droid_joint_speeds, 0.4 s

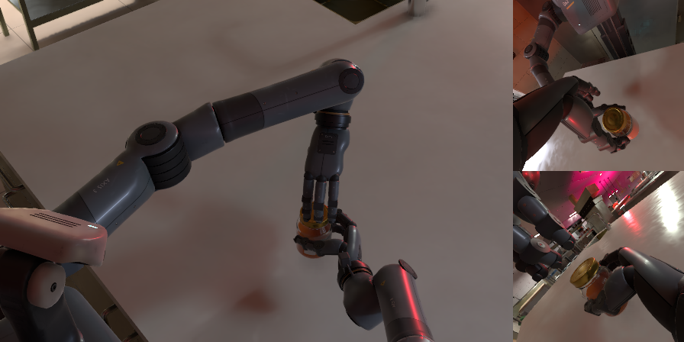R joints 76 25 -92 58 -134 -22 -55, 626 185 100, -19 97 -17, 98 19 1, 62, tips 16 7 124, 27 85 125, 6 86 124, -16 86 121. L joints 88 37 -66 43 121 -113 -110, 629 176 200, 2 2 -100, 80 60 3, 94, tips 17 9 123, 29 -102 125, 6 -102 125, -18 -102 121. Torso joints 725. Camera -39 -511 1153, 45 58 -68, 76 -65 -5

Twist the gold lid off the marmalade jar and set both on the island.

[0.00, 0.00, 0.00, 0.00, 0.00, 0.00, 0.00, 0.51, 0.005, 0.001, 0.000, 0.000, 0.000, 0.000, 0.000, 0.000, 0.000, 0.000, 0.000, 0.000, -0.11, 0.05, -0.16, 0.15, 0.00, 0.17, -0.03, 0.10, 0.000, -0.016, 0.004, -0.001, 0.006, 0.000, 0.000, 0.002, 0.000, 0.001, 0.005, 0.000, 0.000]
